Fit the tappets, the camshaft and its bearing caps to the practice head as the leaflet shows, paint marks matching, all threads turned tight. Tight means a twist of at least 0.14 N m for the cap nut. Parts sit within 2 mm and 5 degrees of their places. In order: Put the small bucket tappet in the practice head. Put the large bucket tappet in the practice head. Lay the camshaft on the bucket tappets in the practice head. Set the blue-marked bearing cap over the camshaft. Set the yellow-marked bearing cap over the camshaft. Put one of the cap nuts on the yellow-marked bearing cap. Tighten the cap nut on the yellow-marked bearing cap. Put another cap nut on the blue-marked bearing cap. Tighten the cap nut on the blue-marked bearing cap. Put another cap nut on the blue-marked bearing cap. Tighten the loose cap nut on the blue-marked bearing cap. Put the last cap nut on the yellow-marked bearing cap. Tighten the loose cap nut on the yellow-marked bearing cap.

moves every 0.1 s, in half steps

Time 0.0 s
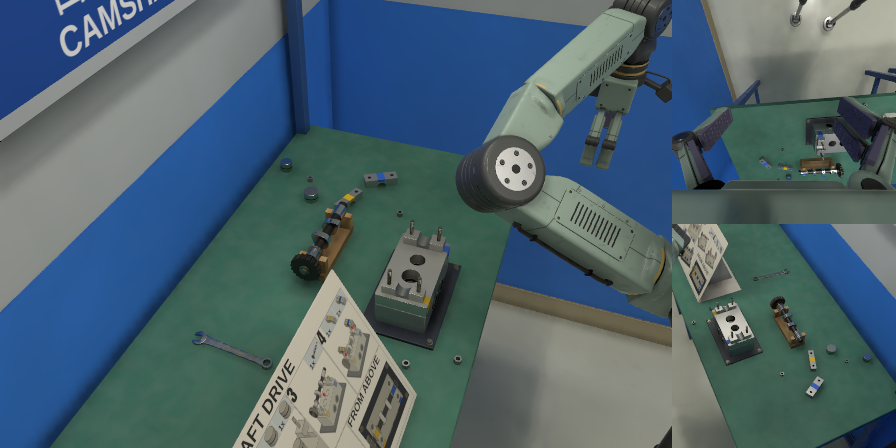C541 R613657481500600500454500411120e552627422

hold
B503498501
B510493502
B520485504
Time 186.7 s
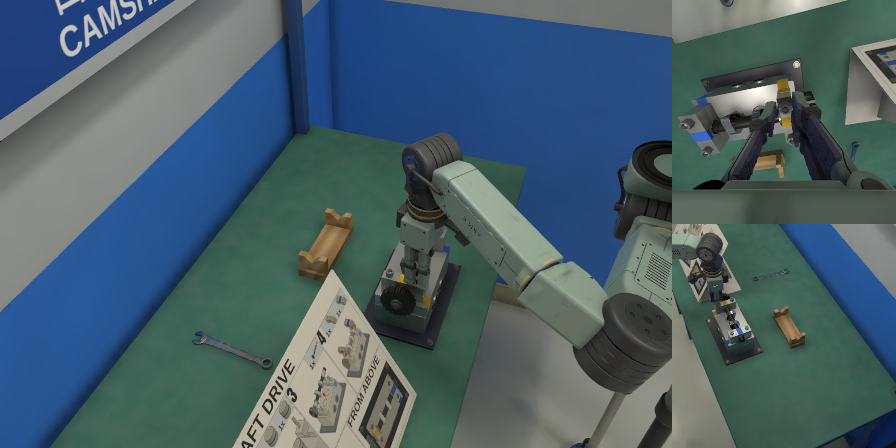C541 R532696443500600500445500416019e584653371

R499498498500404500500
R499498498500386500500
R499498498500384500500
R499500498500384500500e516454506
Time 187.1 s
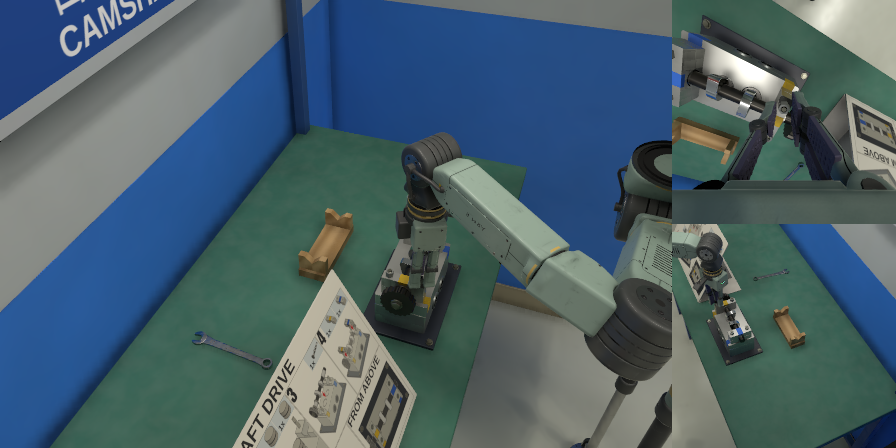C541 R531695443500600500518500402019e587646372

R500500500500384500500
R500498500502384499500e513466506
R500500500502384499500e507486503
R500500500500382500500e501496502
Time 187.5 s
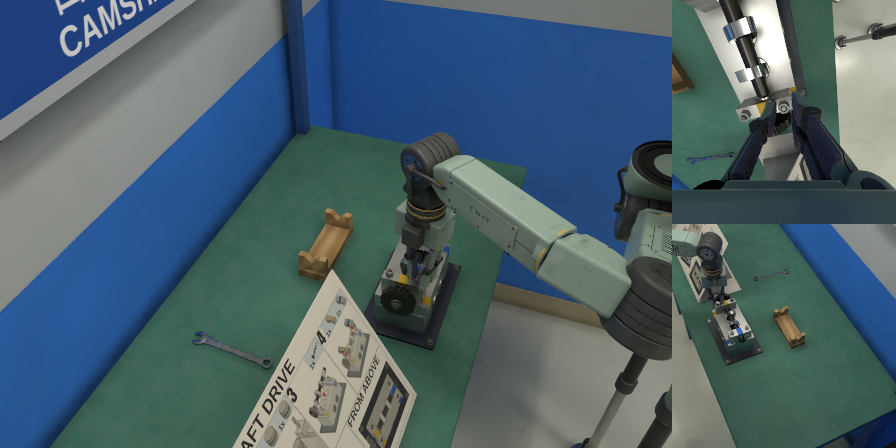C541 R531695442500600500586500448019e589638373

R500500500500382500500e500502500
R500500500500384500500e501504497
R500500500500384500500e502500499
R500500500500384500500e500500500
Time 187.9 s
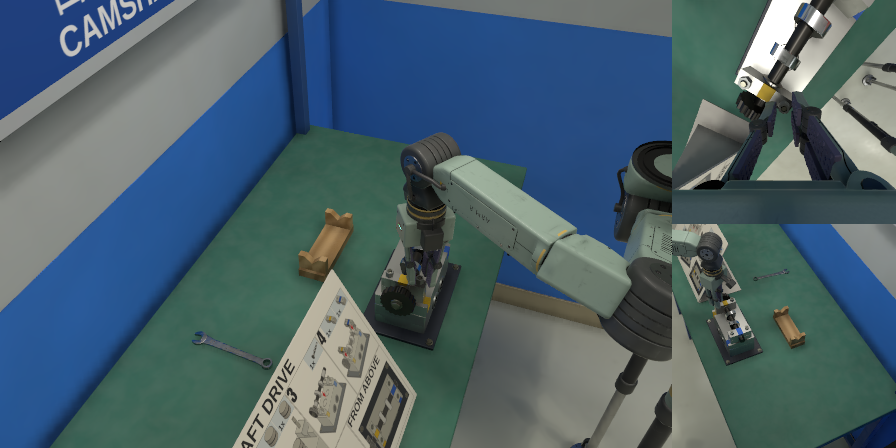C541 R531695442500600500595500531019e589639373

R500500500500382500500e502498499
R500500500500382500500e502498499
R500500500500386500500e501496502
R500500500500384500500e500500500
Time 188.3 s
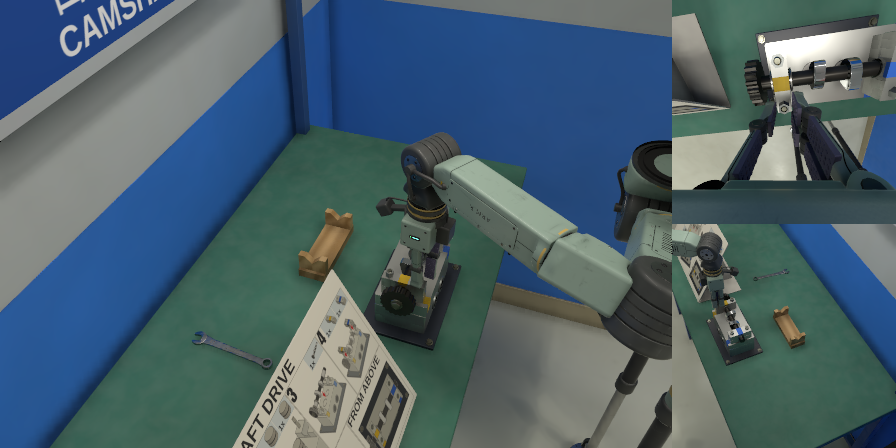C541 R531695442500600500540500592019e589638373

R500500500500382500500e500500500
R500500500500382500500e496510498
R500500500500384500500e500502500
R500500500500384500500e501504497
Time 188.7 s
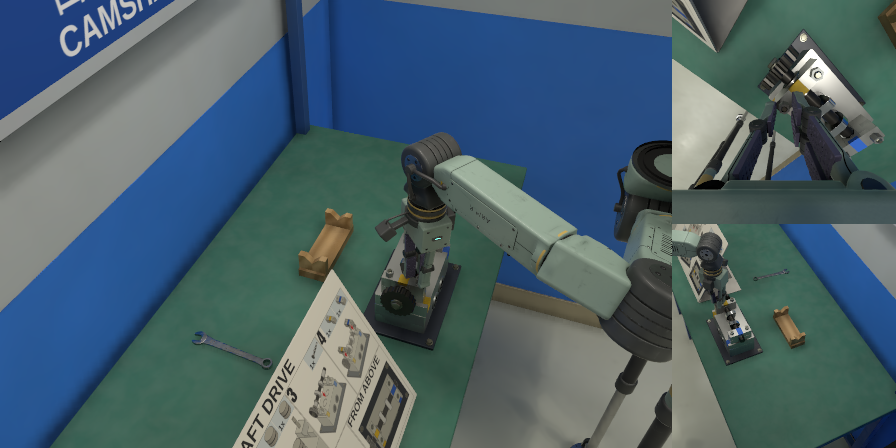C541 R531695442500600500456500590019e589639373

R502500499500384500500e503496501
R500500500502384499500e500502500
R500500500502386499500e501496502
R500500500500404500500
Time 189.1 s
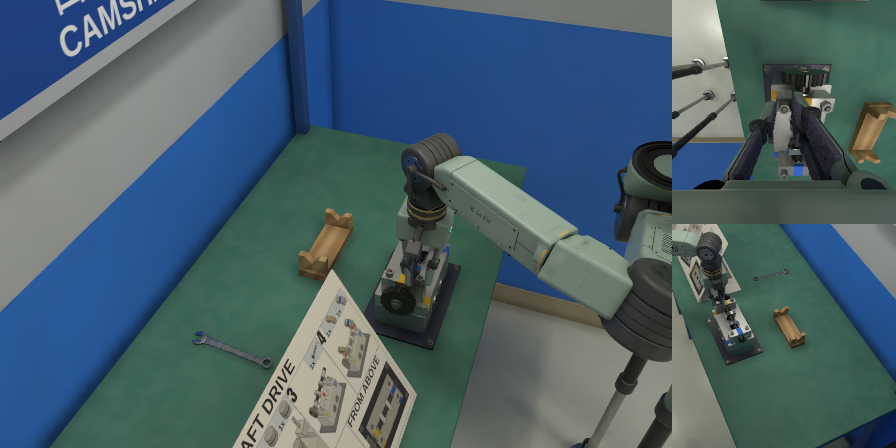C541 R531695442500600501404500528019e589639373

R500502500499422498481
R500502500500456500500
R500502500500482500500
hold
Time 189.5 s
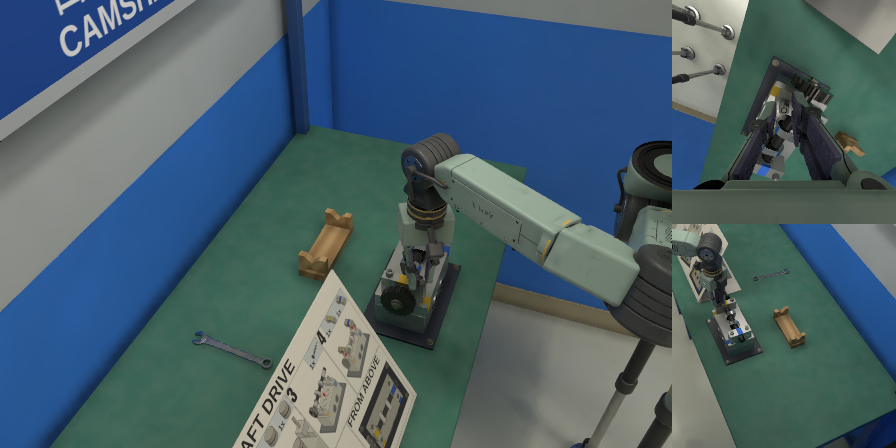C541 R531696442500600500400500490019e591634374

R500500500500502500500
hold
hold
hold
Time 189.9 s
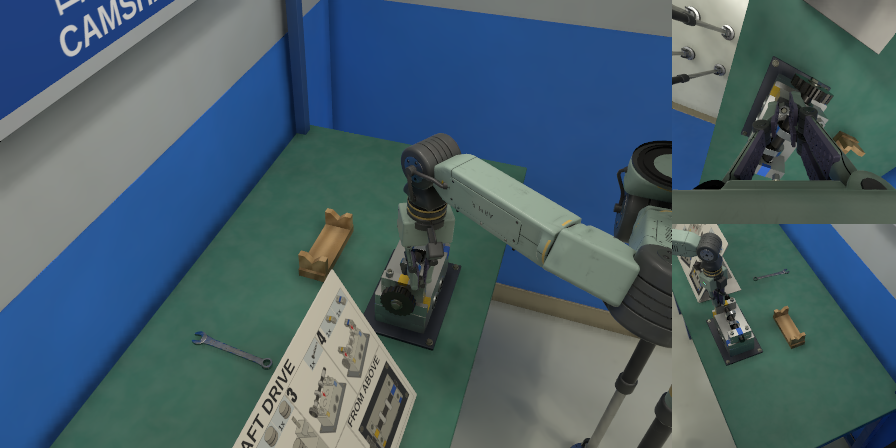C541 R531696442500600500400500491013e591634374

hold
hold
R500500500500548500500e491524494
R500500500500596500500
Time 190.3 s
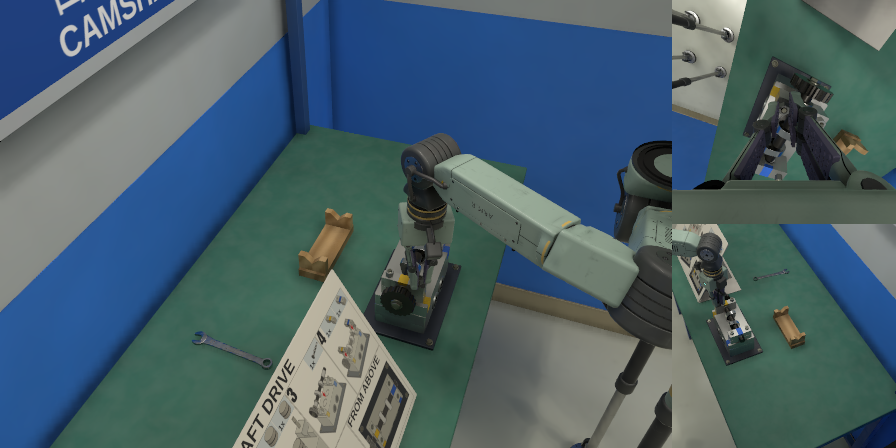C541 R531696442500600500400500504012e590636373

R500500500500614500500
R502500499500616500500
R502500499500616500500e483552492
R502500499500616500500
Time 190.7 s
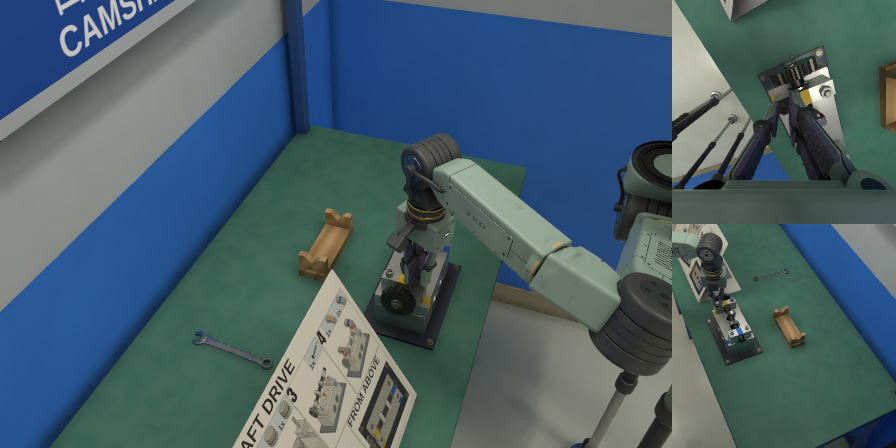C541 R531696442500600500437500578012e587646372

R502500499500616500500e494516499
R502500499500618500500e500502500
R502500499500618500500
R501500497499618498500e498500501
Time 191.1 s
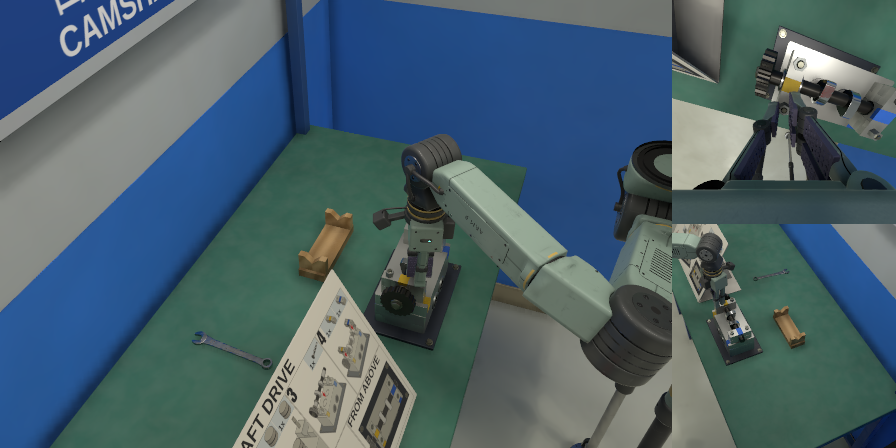C541 R531696443499600500518500598012e585650371

R501500497499616498500
R501500497500618500500e503492501
R501500497500616500500e502500499
R501500497500616500500e503494501
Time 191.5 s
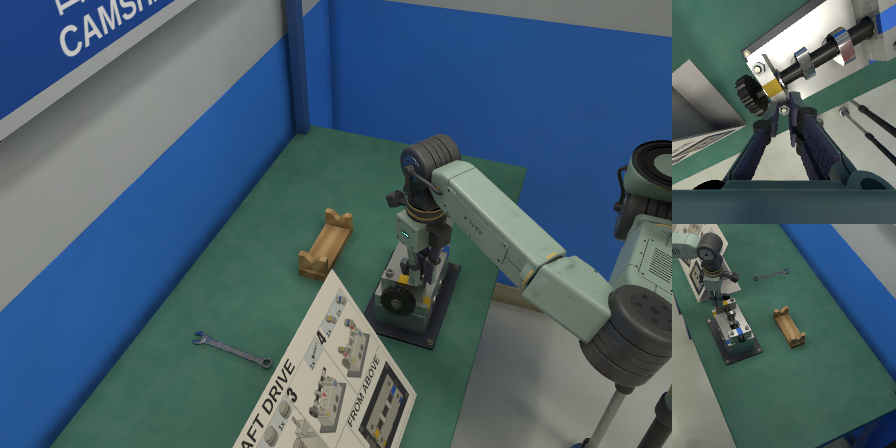C541 R531696443500600501585500552012e585650371

R499500498498618501500e499494503
R499500498498616501500e500498500
R499500498500616500500e500498500
R499500498500616500500e499506498
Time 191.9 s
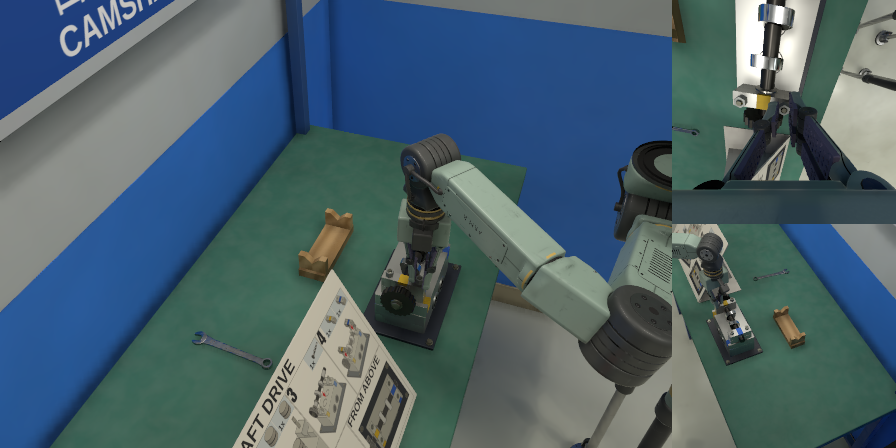C541 R531696443500600501595500469012e585650371

R499500498499616503500e503494501
R499500498499616503500e502502499
R499500498500618500500e500500500
R499500498500614500500e500500500
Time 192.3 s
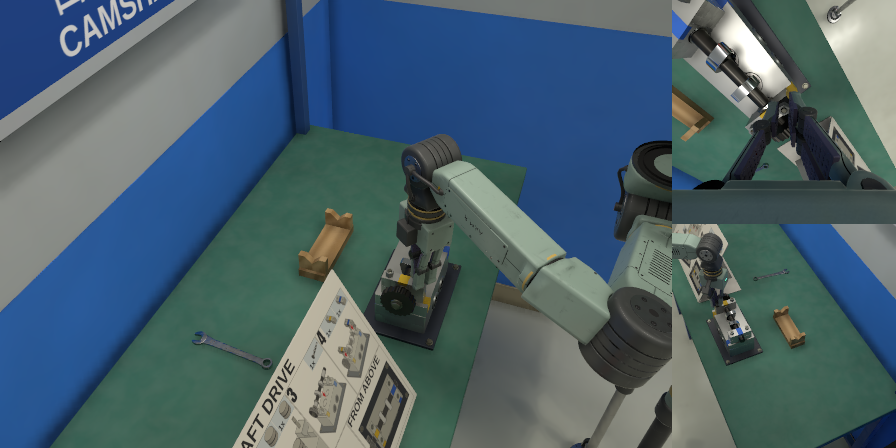C541 R532696443500600501539500408012e585650371

R500500500500616500500e497506499
R500500500499612503500e503494501
R500500500501596502500
R500500500500570500510e497508499
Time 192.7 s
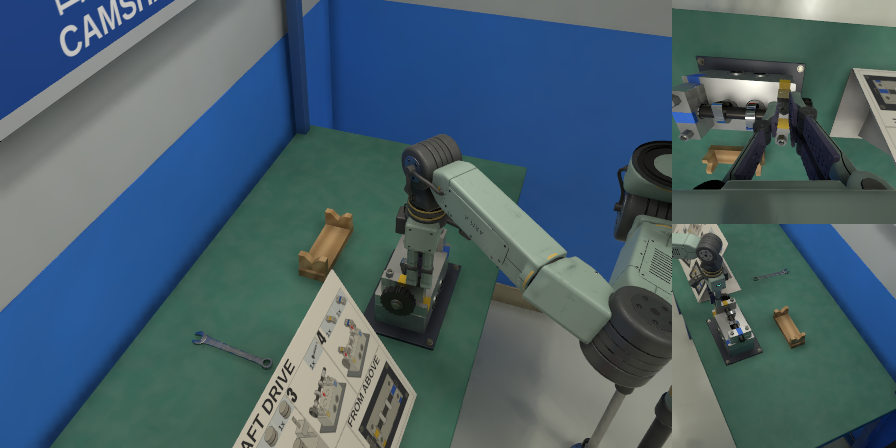C541 R532696442500600501462500407012e585650371

R500500500500540500507
hold
R500500500
hold
hold
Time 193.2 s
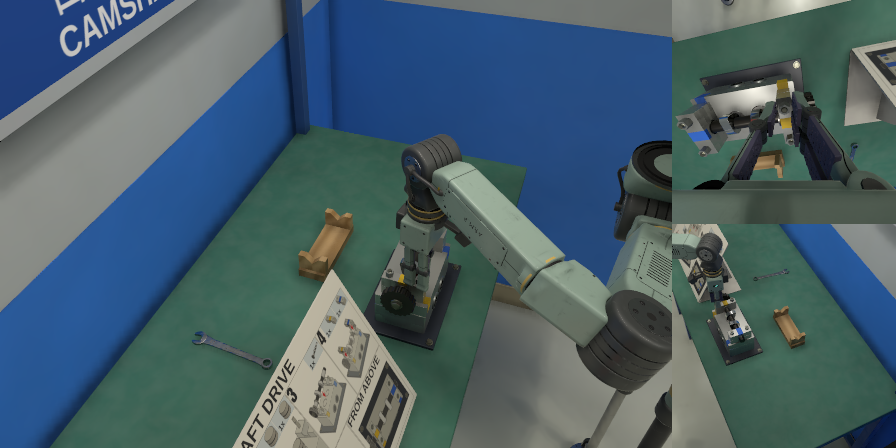C541 R532696443500600501446500416019e585651371

R500498500500452500500
R500498500500406500500
R499496498500386500500e516452506
R500498500500384500500
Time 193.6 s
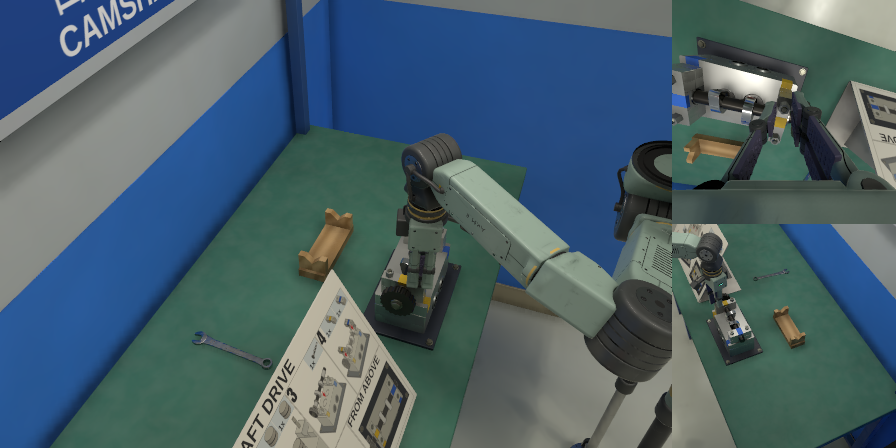C541 R531696443500600500497500400019e587646372

R500498500500384500500
R500498500502384499500
R499500498502382499500e507484503
R500500500500384500500e500498500
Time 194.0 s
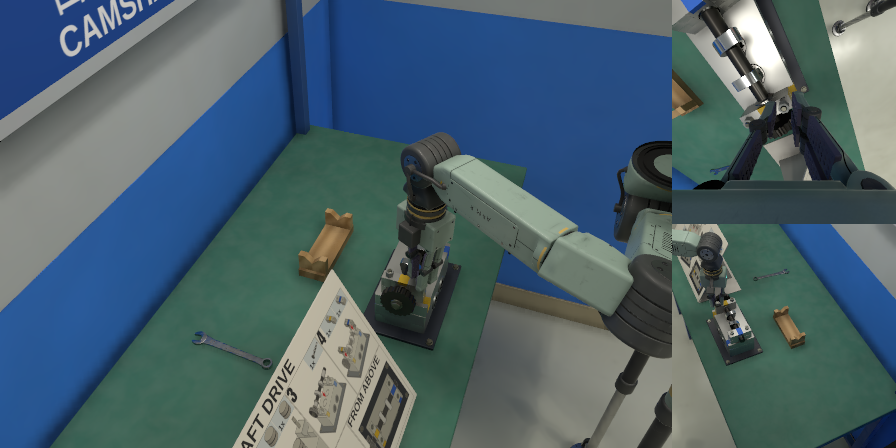C541 R531695442500600500573500432019e589638373

R500500500500384500500e497506499
R500500500500386500500e500500500
R500500500500384500500e500502500
R500500500500386500500e501496502
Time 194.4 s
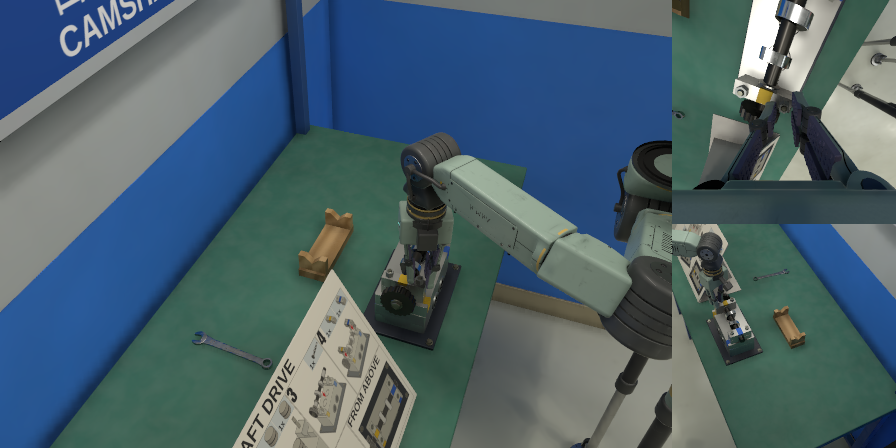C541 R531695442500600500600500509019e589638373

R500500500500384500500e500500500
R500500500500386500500e502498499
R500500500500386500500e499504498
R500500500500386500500e502498499
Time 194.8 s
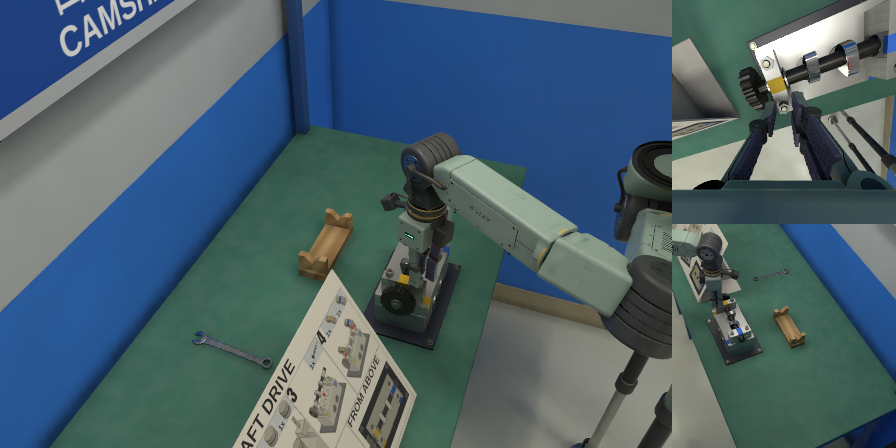C541 R531695442500600500559500581019e589638373

R500500500500386500500e500500500
R500500500500384500500e503496501
R500500500500382500500e498502501
R500500500500382500500e498510497
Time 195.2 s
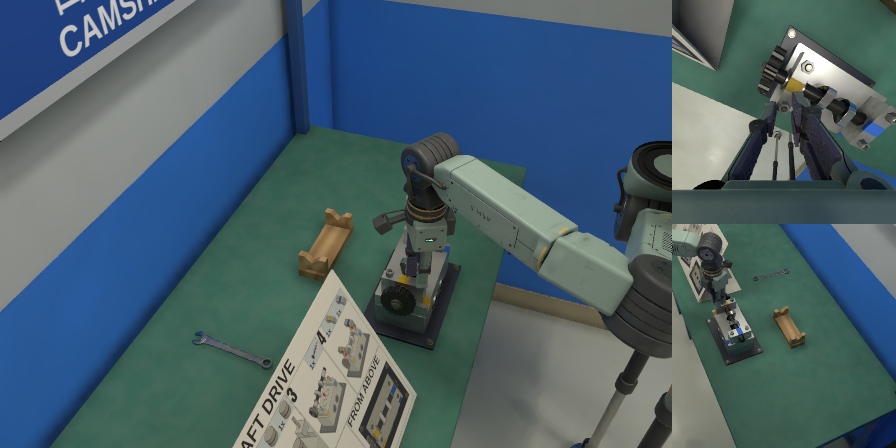C541 R531695442500600500479500598019e589638373

R500500500500384500500e499504498
R500500500500388500500e499504498
R500500500500384500500e500498500
R501502502502386499500e504490502
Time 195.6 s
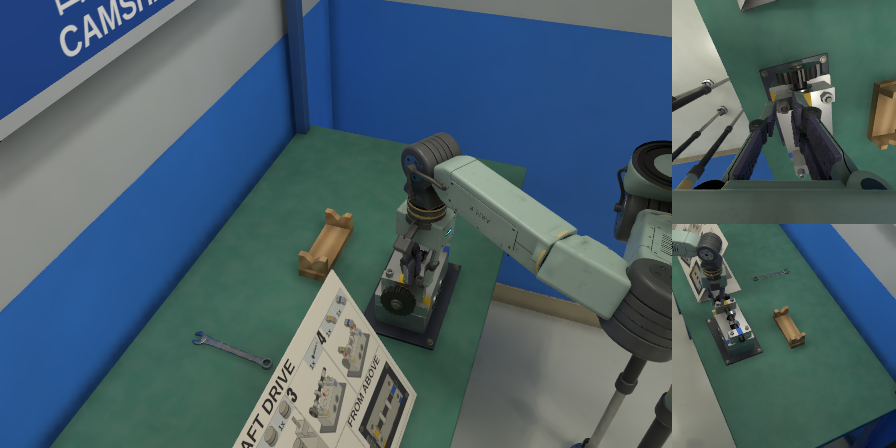C541 R531695442500600500413500549019e589639373

R500502500502404499500e500500500
R500502500500424500481e499504498
R500502500500454500500
R500502500500482500500
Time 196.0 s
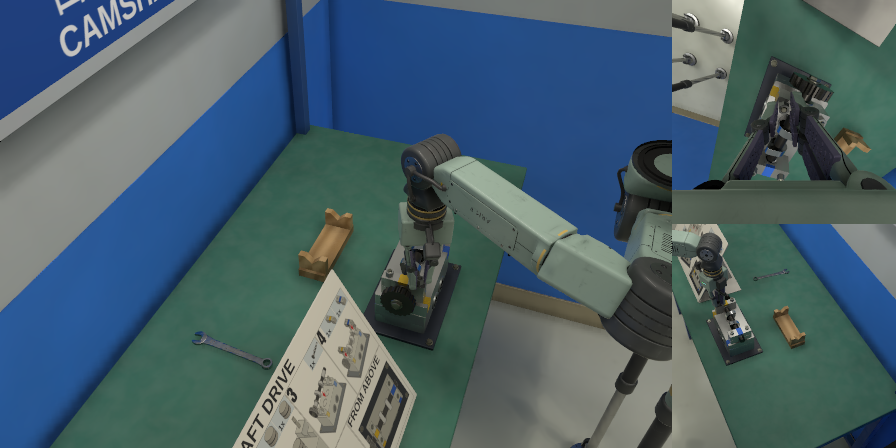C541 R531696443500600501400500495013e589638373

hold
hold
hold
R500500500500548500500
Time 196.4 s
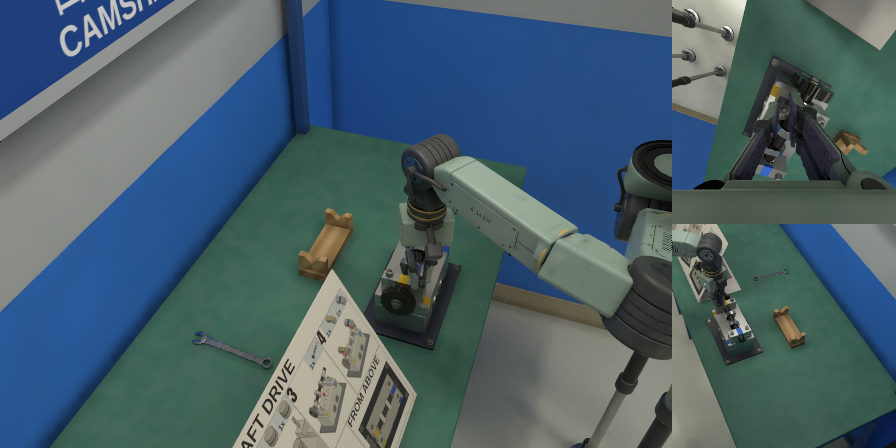C541 R532696443500600501400500494011e589638373

R500500500500596500500
R499500498500616500500
R499500498500616500500e484548494
R499500498501618502500
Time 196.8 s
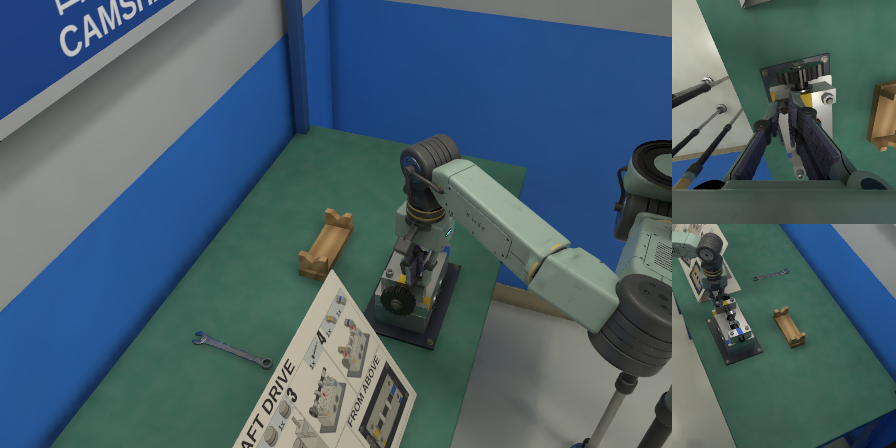C541 R531696442501600500423500564011e586646372

R499500498501618502500e493524497
R500500500501616502500e501506497
R500500500499616503500e500502500
R500500500500616500500e502498499
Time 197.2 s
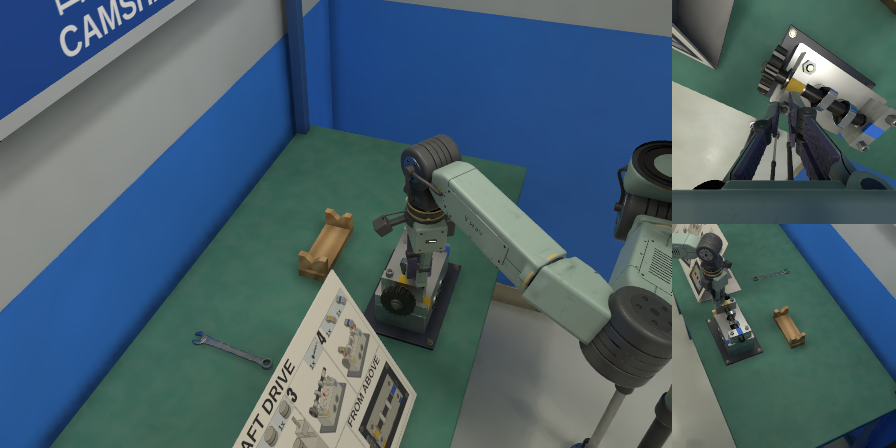C541 R531696442500600500498500600011e585650371

R499500498500618500500e499506498
R500500500500616500500e503492501
R500500500500616500500
R500500500500618500500e501492502
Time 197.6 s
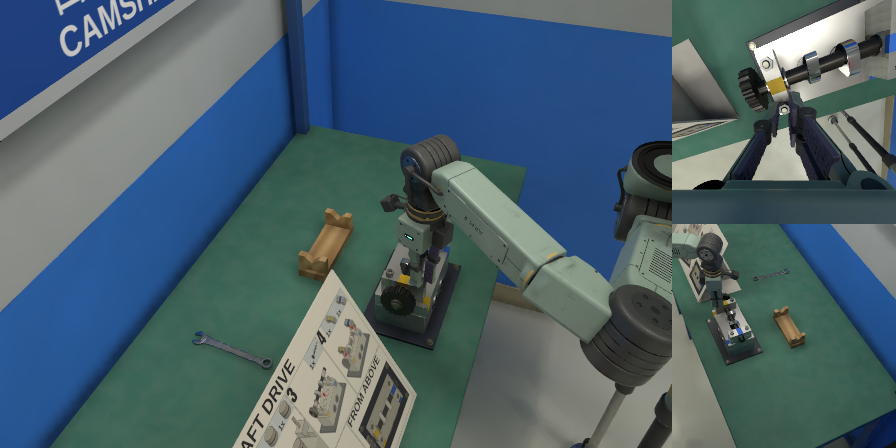C541 R531696442500600500575500566011e585650371

R500500500500616500500e502496499
R500500500500616500500e497506499
R500500500500618500500e500500500
R500500500500616500500
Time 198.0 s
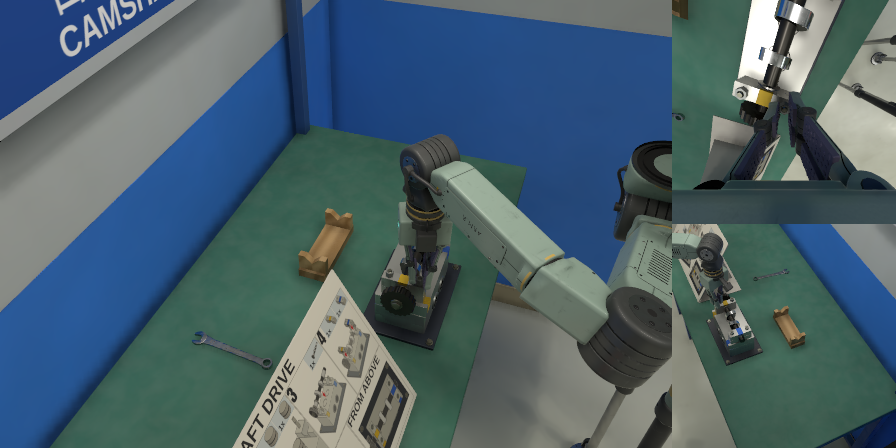C541 R531696443500600500600500498011e585650371

R500500500501616502500e503494501
R500500500501616502500e503494501
R500500500500616500500e502496499
R500500500500618500500e500500500
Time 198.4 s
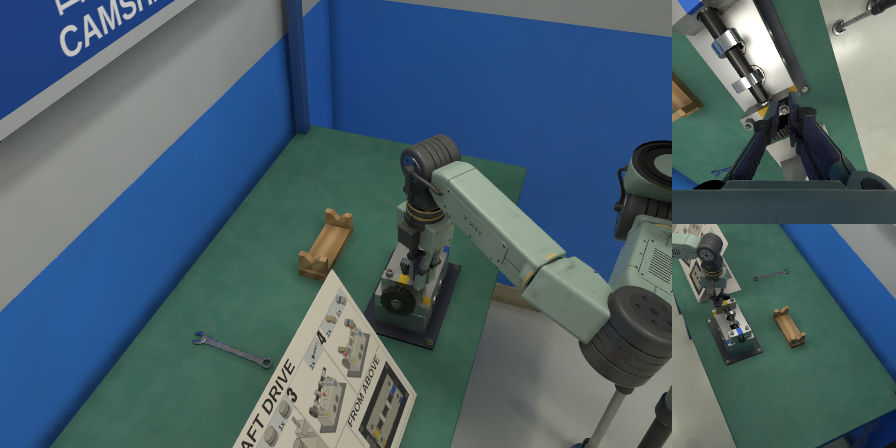C541 R531696443500600501556500417011e585650371

R500500500500618500500
R500500500498616501500e500498500
R502500499501612502500e503496501
R502500499501594502500
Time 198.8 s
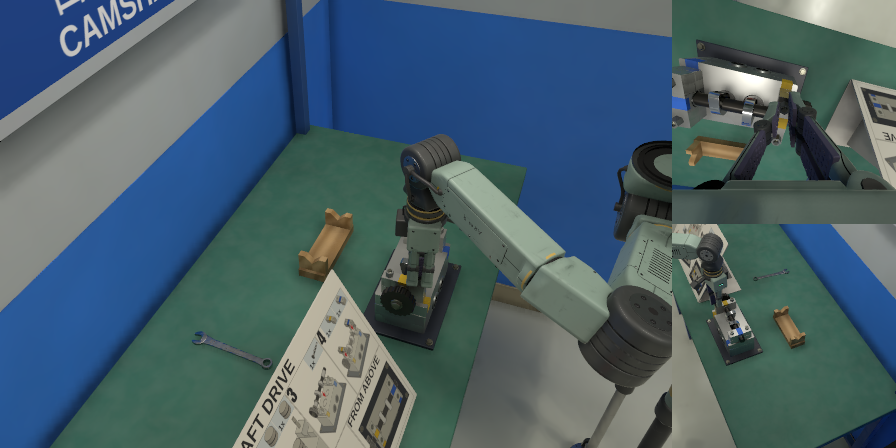C541 R531696443500600500484500401011e585650371

R500500500500570500510
R500500500500540500508
hold
hold
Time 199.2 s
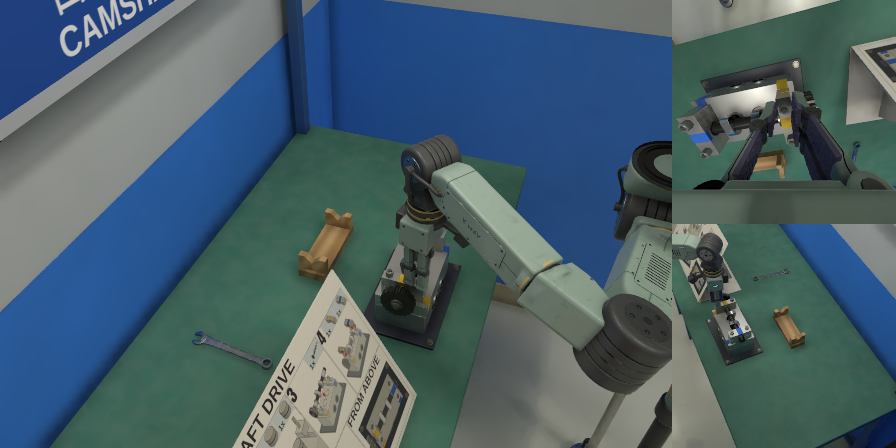C541 R531696443500600501444501417019e584653371

hold
hold
R500500500500452500500
R500498500500406500500
R502496499499386498500
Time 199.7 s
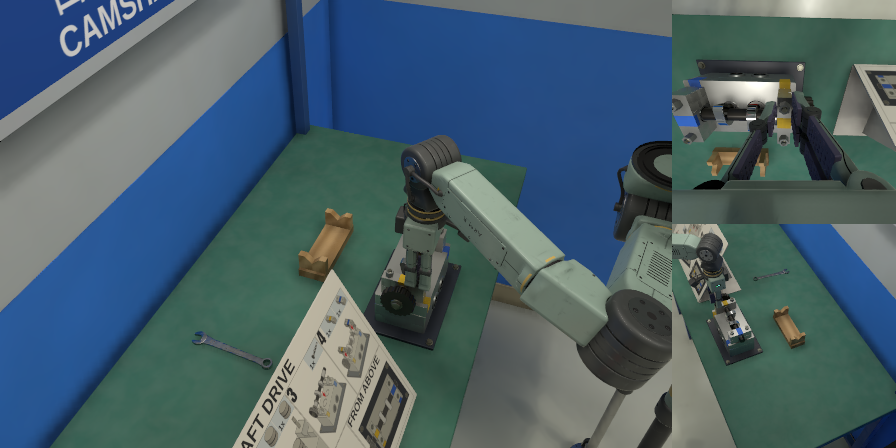C541 R531696443500600501474501403019e585650371

R500496500500384500500
R499498498500382500500e519452504
R499498498500382500500
R500498500500384500500e512466507
